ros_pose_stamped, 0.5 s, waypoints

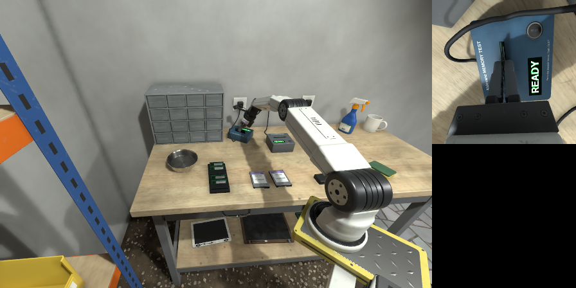R 670 -410 63, 43 8 -90, 18 -98 0, 3. Camera 167 412 586, 54 -64 -55, -76 -65 0
pose: {position: {x: 0.6698, y: -0.4102, z: 0.0626}, orientation: {x: -0.970, y: -0.089, z: -0.225, w: 0.022}}
gripper: {position: 0.0026}

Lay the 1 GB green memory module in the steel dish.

pose: {position: {x: 0.6698, y: -0.4102, z: 0.0726}, orientation: {x: -0.970, y: -0.089, z: -0.226, w: 0.022}}
gripper: {position: 0.0176}
